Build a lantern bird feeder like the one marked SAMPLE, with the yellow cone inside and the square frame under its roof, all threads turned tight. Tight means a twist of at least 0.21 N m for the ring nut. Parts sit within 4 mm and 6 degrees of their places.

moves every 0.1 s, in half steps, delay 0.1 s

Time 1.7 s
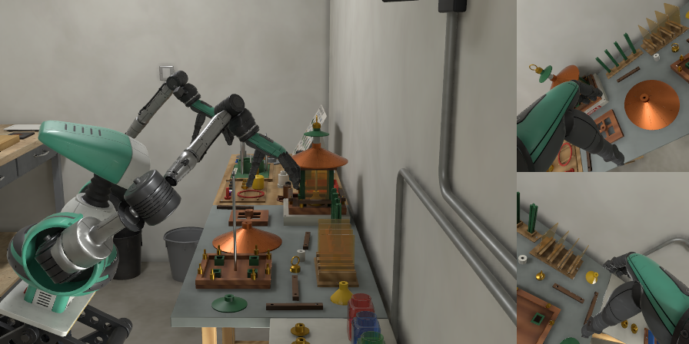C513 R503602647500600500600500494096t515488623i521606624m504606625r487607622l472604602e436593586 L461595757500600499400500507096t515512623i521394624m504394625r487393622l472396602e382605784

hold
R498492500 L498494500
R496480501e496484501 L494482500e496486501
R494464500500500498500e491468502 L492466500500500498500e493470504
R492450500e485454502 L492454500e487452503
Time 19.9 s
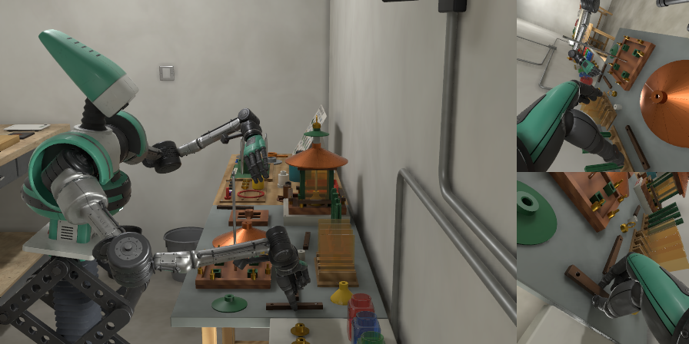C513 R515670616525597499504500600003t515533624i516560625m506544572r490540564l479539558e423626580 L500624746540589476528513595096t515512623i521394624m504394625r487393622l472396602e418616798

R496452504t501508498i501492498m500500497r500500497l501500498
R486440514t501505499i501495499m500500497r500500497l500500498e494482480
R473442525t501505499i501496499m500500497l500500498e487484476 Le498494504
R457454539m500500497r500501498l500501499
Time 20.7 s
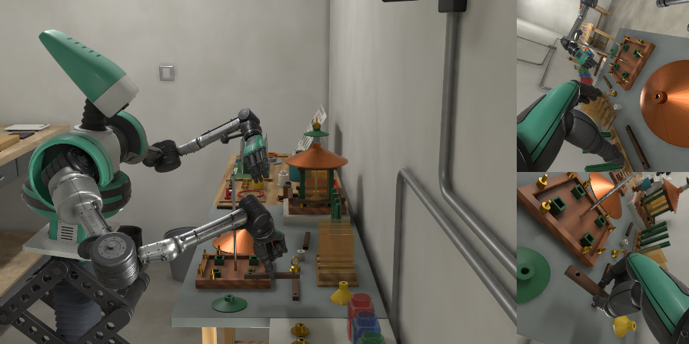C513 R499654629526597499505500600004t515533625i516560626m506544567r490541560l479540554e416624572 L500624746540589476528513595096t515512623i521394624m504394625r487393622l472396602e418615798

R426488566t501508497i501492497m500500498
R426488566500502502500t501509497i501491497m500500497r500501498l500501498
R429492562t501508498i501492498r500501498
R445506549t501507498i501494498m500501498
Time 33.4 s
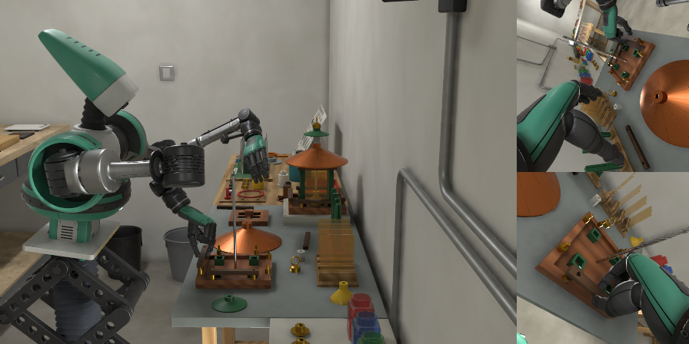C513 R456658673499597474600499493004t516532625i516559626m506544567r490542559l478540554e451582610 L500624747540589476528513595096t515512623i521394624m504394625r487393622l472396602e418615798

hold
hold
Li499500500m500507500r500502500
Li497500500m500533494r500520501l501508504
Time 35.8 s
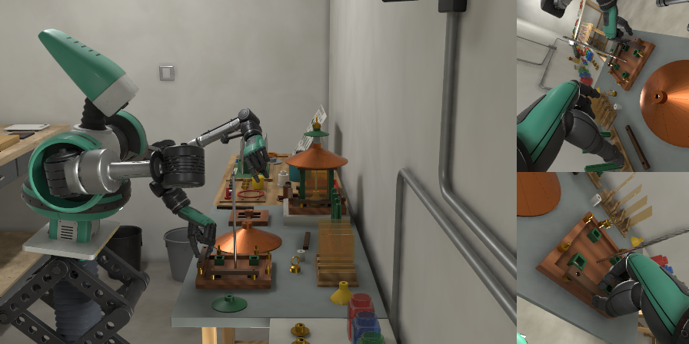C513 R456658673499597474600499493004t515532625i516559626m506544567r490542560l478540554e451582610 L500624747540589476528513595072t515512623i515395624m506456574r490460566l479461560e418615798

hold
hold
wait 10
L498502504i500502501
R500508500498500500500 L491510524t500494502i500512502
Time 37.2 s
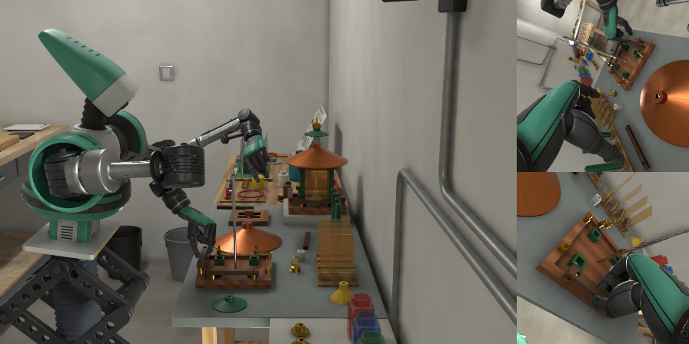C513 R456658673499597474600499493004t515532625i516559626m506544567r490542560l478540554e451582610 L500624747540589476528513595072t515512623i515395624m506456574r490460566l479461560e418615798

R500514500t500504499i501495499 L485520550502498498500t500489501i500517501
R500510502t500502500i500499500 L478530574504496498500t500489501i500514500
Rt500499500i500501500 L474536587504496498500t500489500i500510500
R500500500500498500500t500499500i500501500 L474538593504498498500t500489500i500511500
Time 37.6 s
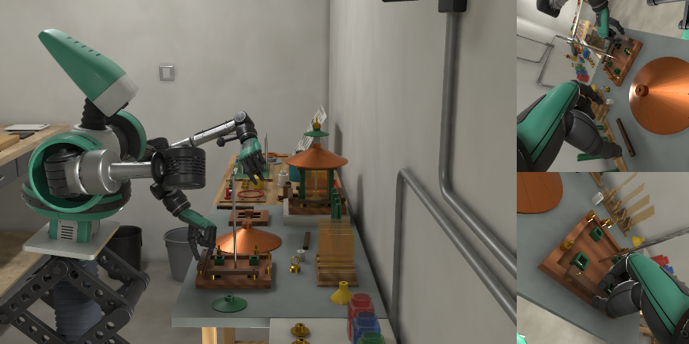C513 R456660673499596473600499493005t515532625i516560626m506544567r490542560l478540554e452583611 L497629759541589479526511596052t515501625i515412625m506456574r490460566l479461560e410613802

Rt500498500i499502500 L474540595504498498500t500488500i500513500
Rt500498500i499503500 L474540595504496498500t500489500i500512500
Rt500495500i499507500m500500501r500500501l500500501 L472540595504496498500t500490500i500507500
Rt500492499i499510499m500500502r500500502l500500502 L472540595504498498500t500490500i500505500
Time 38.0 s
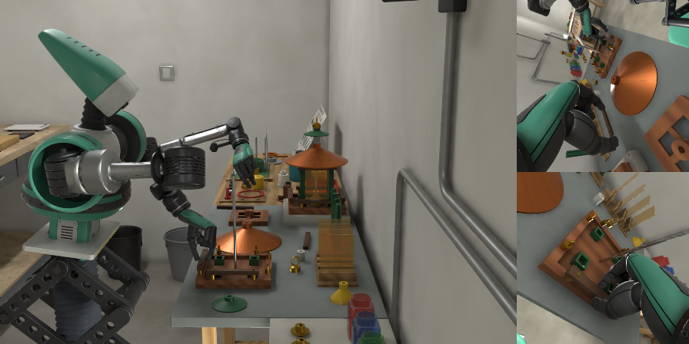C513 R456660673500596473600499494009t515529625i515562626m506544568r490542560l478540554e452583611 L491638780544588482524508597031t515487625i515426625m506457574r490460566l479461560e400613805

Rt500494499i500507499m500500502 L474540595504498498500t500491500i500504500
Rt500497500m500500502r500500502l500500502 L474540595506496498500t500498499i500505499
Rm500500502r500500502 L472542595506496498500t501484496i502520495m500500498r500500498l500499498e488500504
Rm500500502r500500502l500500502e502494504 L474540595504496498500t500497500i500501500m500499500r499500500l500499500e494492504
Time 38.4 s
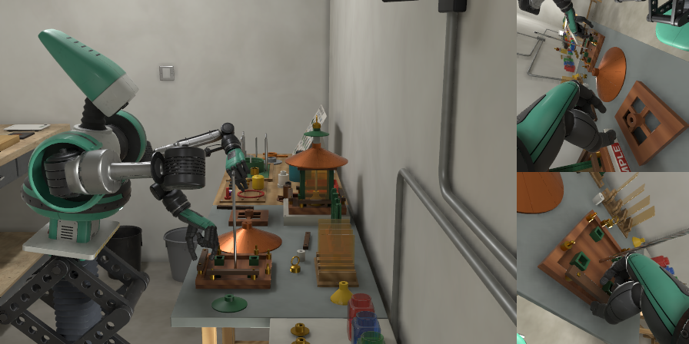C513 R456660673500596473600499494019t515523624i515570625m506544570r490542563l478540557e452583611 L485646801546587485522505597019t515479624i515432625m506457574r490460566l479461560e396616804

R500494500m500500502 L474540595504496498500t501489498i501508498m500500499r500500499l500500499
R500470500m500500502r500499501 L474540595504496498500t500504501i499490502m500500501r500500501l500500501
R498444498m500500502r500499501 L474542589504496500500t499504501
R500418498500500502500l501499501e488456482 L480542568504498500500
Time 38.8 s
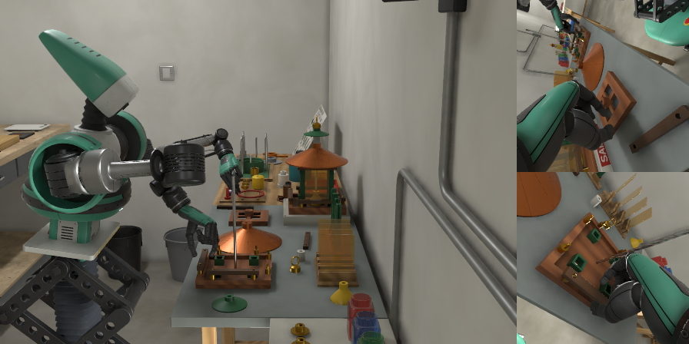C513 R456656673500596473600499494019t515523625i515571625m506544573r490541565l478540558e452581610 L479655822548587488520502598010t516471623i516436624m506456574r490460565l479461559e396614805

R504402494498498504500m500500501r500499501e478422484 L489540544504498500500
R508398482496492508500m500500501e467420463 L496526522
R513400470494484514500
R517408458492478518500
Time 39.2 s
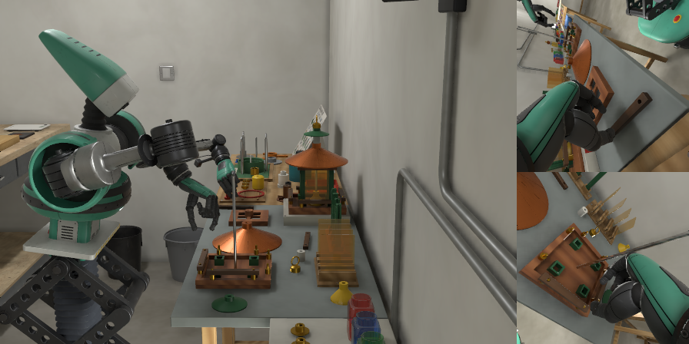C513 R457635671497596471600503498019t515523625i515571625m506544574r490540566l479539559e447567605 L476662831548587490519501598017t515476624i515432625m506456574r490460566l478461560e400613805

R521414450490472518500
R525422451490468516500
R527430451492466514500
R529442453494466510500
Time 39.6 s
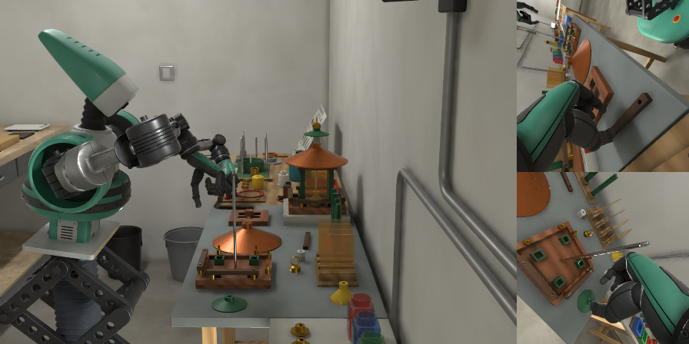C513 R462617660492593464597516519019t515523625i515571625m506544574r490540566l479539559e438562589 L476662830548587491518500598017t515476624i515432625m506456574r490460566l478461560e400613805

R529454455496464506500
R527466457498464502500
R527476459500464500500
R529486461502464500500
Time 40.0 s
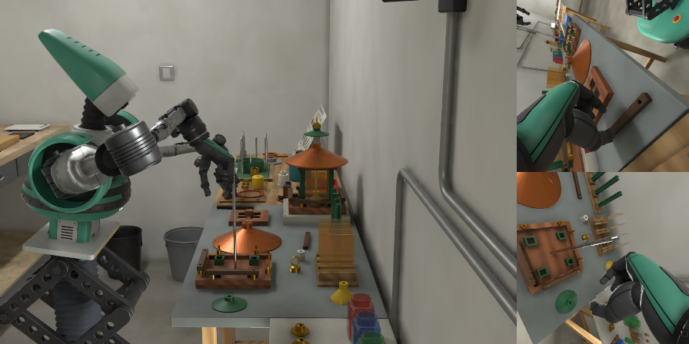C513 R468608651499592461588520544019t515523625i515571625m506544574r490540566l479539559e429564577 L476662830548587491518500598017t515476624i515432625m506456574r490460566l478461560e400613805

R529494463504464500500
R527502465506464500500
R527506465508464500500
R525508463508464498500
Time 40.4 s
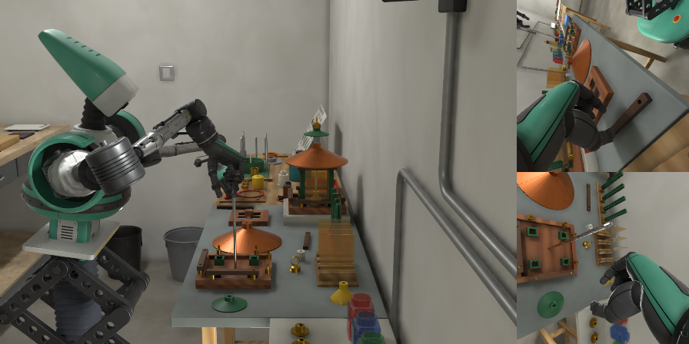C513 R475607643509593465572518567019t515523625i515571625m506544574r490540566l479539559e421571568 L476662830548587491518500598017t515476624i515432625m506456574r490460566l478461560e400613805

R523508459508464496500
R521508456506464496500
R519506452506464496500
R515506448506464494500
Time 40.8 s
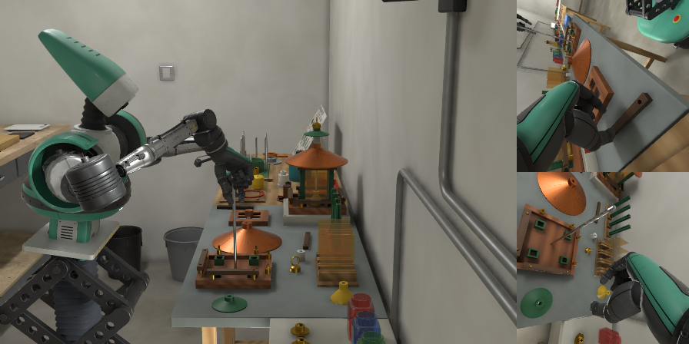C513 R480609634519595474552513585019t515523625i515571625m506544574r490540566l479539559e412578561 L476662830548587491518500598017t515476624i515432625m506456574r490460566l478461560e400613805

R513506444504464494500
R509506440504464492500
R505504436504464490500
R502504432504466488500
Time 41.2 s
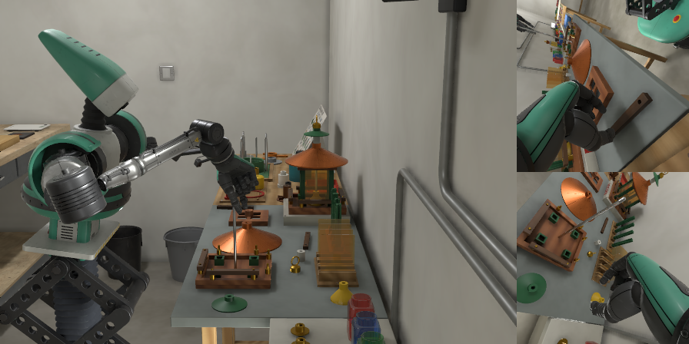C513 R484610622530594485527506596019t515523625i515571625m506544574r490540566l479539559e403582557 L476662830548587491518500598017t515476624i515432625m506456574r490460566l478461560e400613805

R500504430502466488500
R496504428502466486500
R494506428504468486500
R493514444504476488500
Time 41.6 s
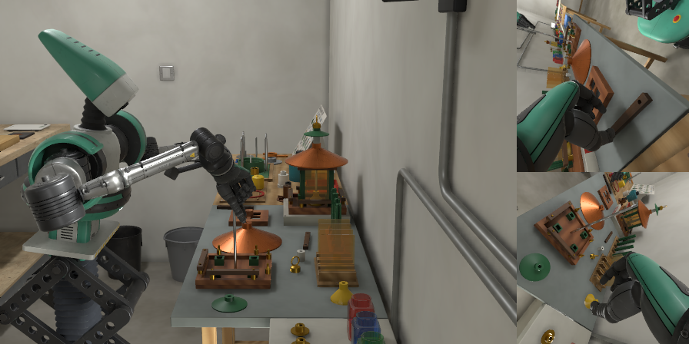C513 R484611607542591497503502600019t515523625i515571625m506544574r490540566l479539559e393585554 L476662830548587491518500598017t515476624i515432625m506456574r490460566l478461560e400613805

R495522466502486492500
R498516484
R500506496498498500500
R500500500
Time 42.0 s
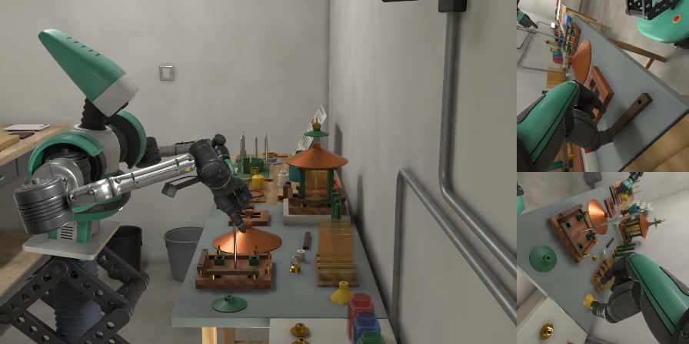C513 R483614601546589503494500600019t515523625i515571625m506544574r490540566l479539559e388587553 L476662830548587491518500598017t515476624i515432625m506456574r490460566l478461560e400613805

hold
hold
hold
L500520500
L500540502
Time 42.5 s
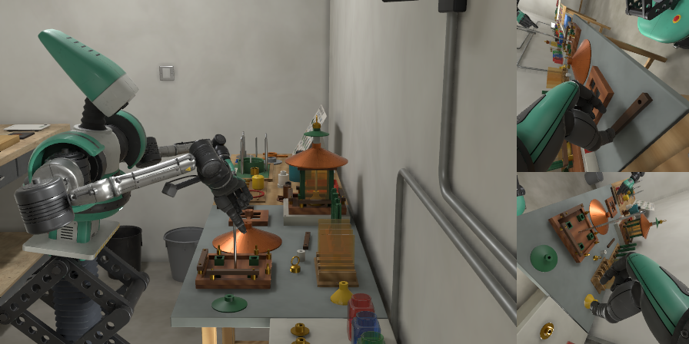C513 R483614601546589503493500600019t515523625i515571625m506544574r490540566l479539559e388587553 L476662830548587491518500598017t515476624i515432625m506456574r490460566l478461560e400613805

L500546502
L500540500
L500524498
hold
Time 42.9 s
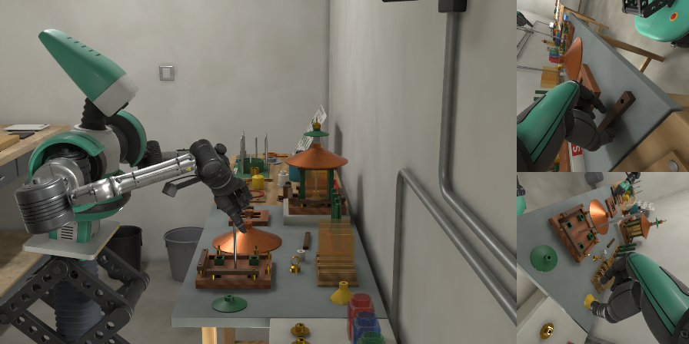C513 R483614601546589503493501600019t515523625i515571625m506544574r490540566l479539559e388587553 L476672830548587490519501598017t515476624i515432625m506456574r490460566l478461560e403616803

Lt501500500
Lt501497500i500501500
Lt501495500i500503500
hold
Lt501495500i500504500
Lt501495500i500504500
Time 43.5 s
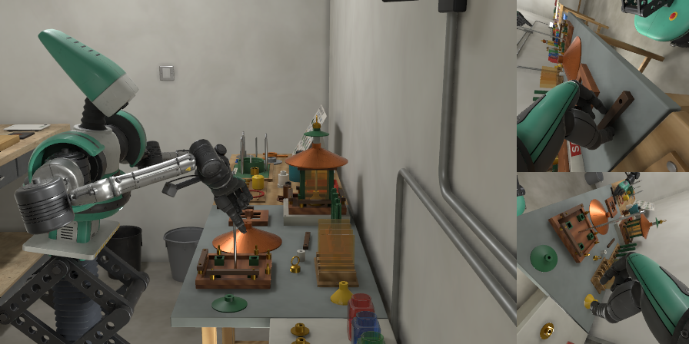C513 R483614601546589503493501600019t515523625i515571625m506544574r490540566l479539559e388587553 L476672830548587491519500598012t515472624i516433625m506456574r490460566l478461560e403616803

Li500504500
Lt500495500i500504500
Lt500495500i500504500
Lt500495500i500504500
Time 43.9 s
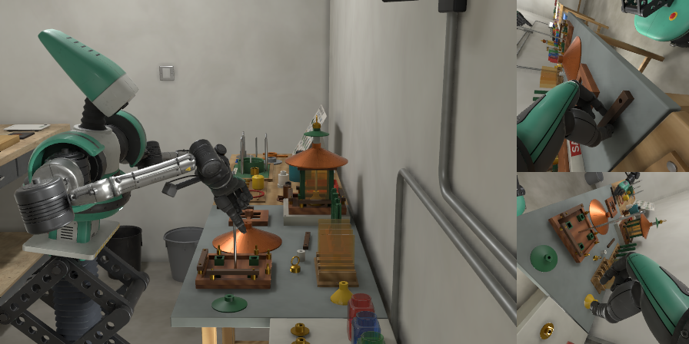C513 R483614601546589503493501600019t515523625i515571625m506544574r490540566l479539559e388587553 L476672830548587491519500598006t515468625i516438625m506456574r490460566l478461560e403616803

Lt501498499i500502499
Lt501494498i501506498m500500499r500500499l500500499
Lt501491497i501508497m500500497r500500497l501500497
L500496500t501495499i501505499
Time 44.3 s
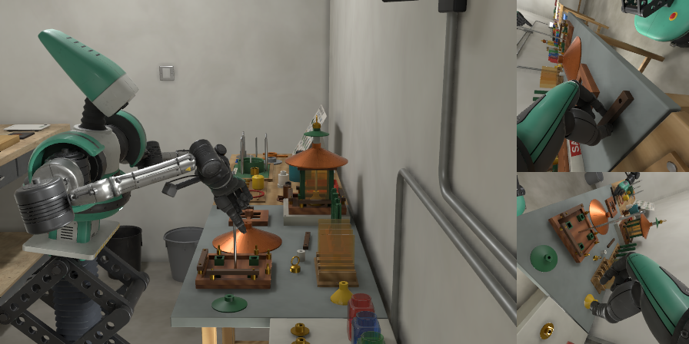C513 R483614601546589503493501600019t515523625i515571625m506544574r490540566l479539559e388587553 L476672830548587491519500598004t514466624i515439625m506456574r490460565l478461559e403616803

L500474500t501496499i501503499m500500497r500500497
L502448496500502498500m500500497r500500497l500500498
L502434482500506498500m500500497r500499498
L503432468500510500500i500504499l500499498
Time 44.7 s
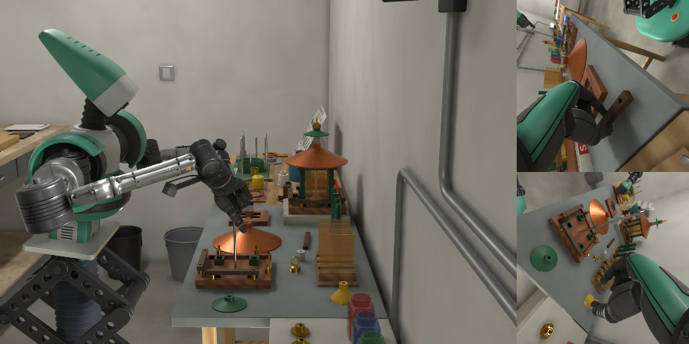C513 R483614601546589503493501600019t515523625i515571625m506544574r490540566l479539559e388587553 L477664830549587490520500598004t515466624i516439625m506456570r490460561l479461556e401614804

L505444452500512500500e480488510
L509462436500516500500i500505499m500500499r500499499
L512478418500522500500t501494498i501506498m500500498
L514486406498526500500t501495499i501505499r500499498l500500499
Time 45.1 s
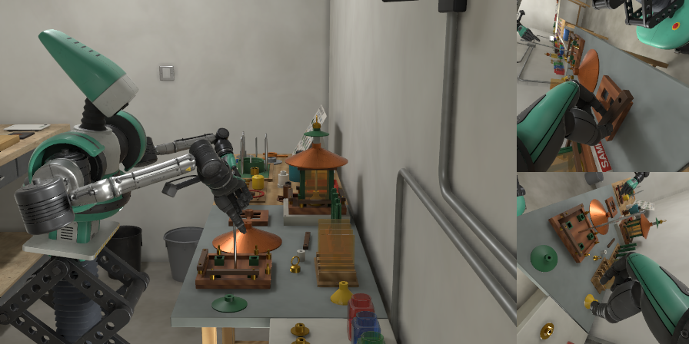C513 R483614601546589503493501600019t515523625i515571625m506544574r490540566l479539559e388587553 L479654818547587486530499595004t515466624i516439625m506456568r490459560l479460554e397612805

L514490400498526500500
L516492398500526500500e510504498
L516492398500528500500t500494498i500506498e516498498
L516492398498528500500t501493498i501507498m500499498r499500499l500499499e524502495
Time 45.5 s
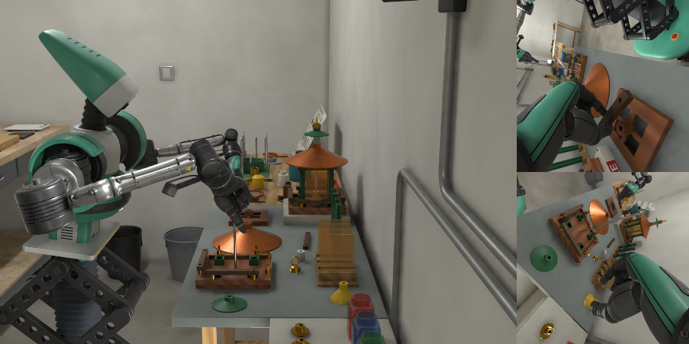C513 R483614601546589503493501600019t515523625i515571625m506544574r490540566l479539559e388587553 L482652795543587477548499588004t515466625i516439625m506456566r490458559l478460554e397615805

L516492398498528500500t501492497i501508497r499499498l500499498
L516494396498528500500t501490497i502509497m500499498
L518492396498528498500i501509497m500500498r500499498
L518492396498526498500t501491497
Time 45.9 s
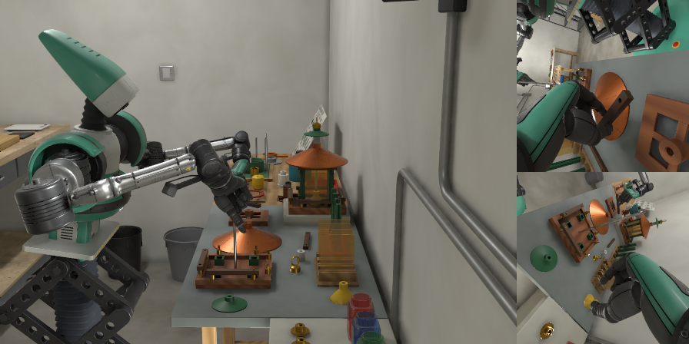C513 R483614601546589503493501600019t515523625i515571625m506544574r490540566l479539559e388587553 L485650772537587468566500575004t515466624i516439625m506455564r490457557l478459552e404616803

L516492396498526500500
L516492398500528500500t501494498i501506498e559512469
L516492398500528500500t500497499i500503499m500500501r500500501l501500501e561504467
L518492398498526500500t500495499i500504499m500500502r500501502e563502463
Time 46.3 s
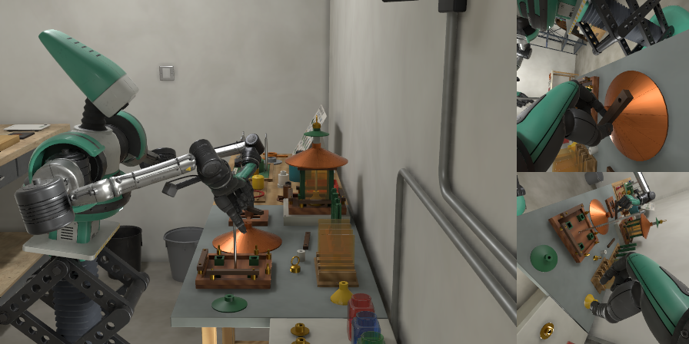C513 R483614601546589503493501600019t515523625i515571625m506544574r490540566l479539559e388587553 L489649749530587461580500560004t515466624i516439625m507455563r490457556l478459551e416621796

R500500500 L518492396498526500500t500496499i500503499m500501503l501501502e565504455
L516492396500526498500t500495499i501505499e565498451
L516490396500526498500t500496499i500504499r500500501e565488449
L516490396498526500500i501505499m500500501e565486441
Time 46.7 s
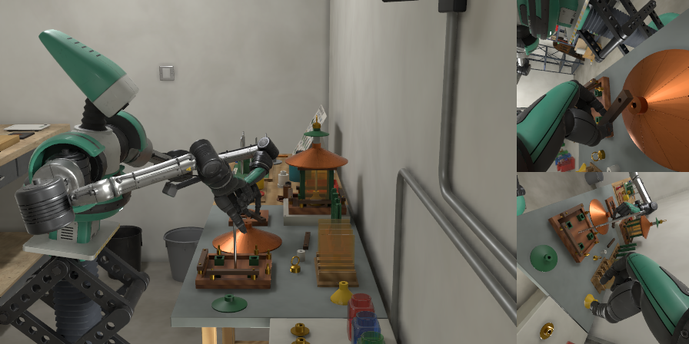C513 R483614601546589503493501600019t515523625i515571625m506544574r490540566l479539559e388587553 L493647726521587456590500543004t515466624i516439625m507456566r490458558l479459553e431621787

L516492396498528500500i500504499e565484435
L516492396498528500500t501495499i501505499e564480429
L516492396500526500500t501494498i501506498e560474423
L516490396500526498500t501493498i501507498m500499499r500500499l500500499e556468413
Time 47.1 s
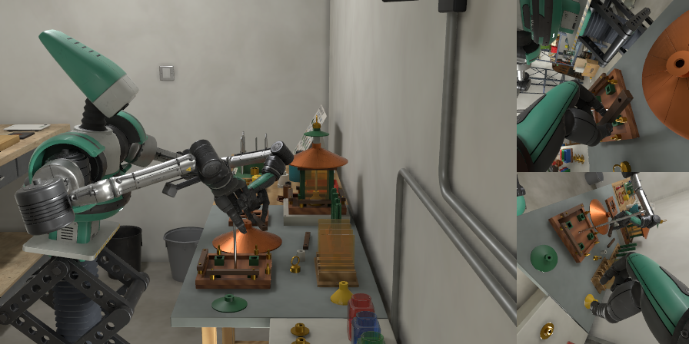C513 R483614601546589503493501600019t515523625i515571625m506544574r490540566l479539559e388587553 L496646703511587452597501523004t515466624i516439625m507456566r490458559l479460554e445617772

L516490396500526498500i501508498m500499498r500500498l500499499e548470401
L516496396498526500500t500492498i501509498m500499498r500499498l500499498e540472391
L514514402498526500500t501491497m500500498r500499498e531474387
L514534412500522500500i502510497e520470390
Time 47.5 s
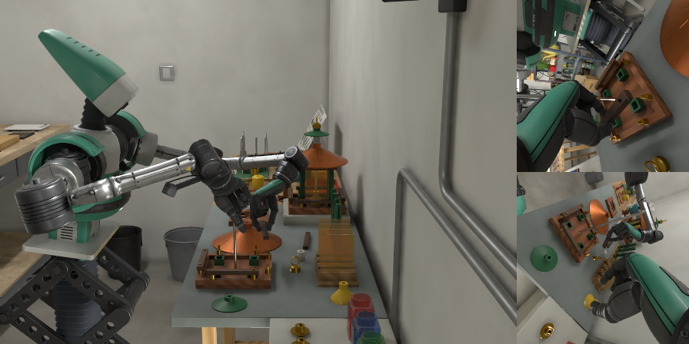C513 R483614601546589503493501600019t515523625i515571625m506544574r490540566l479539559e388587553 L500645681501587450600501502004t515466624i516439625m507455564r490457557l478459552e456611751

L509548444500514498500m500500499e508484424
L505552476e499504462
L502534496e498508488
Lt501492498i501508497
